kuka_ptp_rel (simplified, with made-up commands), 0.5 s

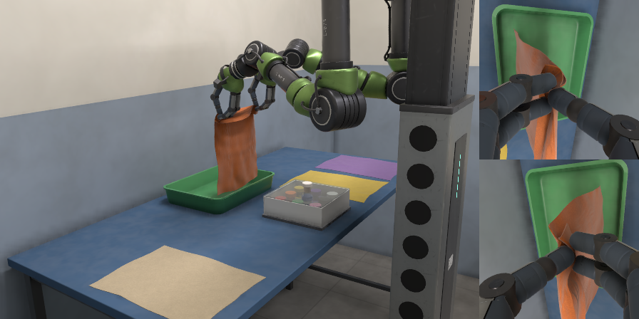R joints -25 -11 126 -28 -55 -152, 504 -96 322, 43 0 -90, -90 0 -43, 0, tips 0 4 141, 12 17 145, -12 18 145. L joints -24 -11 126 -26 -55 -153, 503 103 322, 42 0 -91, 91 0 42, 0, tips 0 0 141, 12 -11 145, -12 -12 144. Torso joints 795. Base. Camera -412 1234 555, 58 -77 -26, -81 -59 -3

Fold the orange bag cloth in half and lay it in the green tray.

R: PTP_REL {A1 1.74, A2 1.76, A3 -7.10, A4 0.61, A5 4.15, A6 0.82}
L: PTP_REL {A1 1.46, A2 2.06, A3 -7.57, A4 0.06, A5 4.38, A6 0.94}
L: GRIP(0.4)
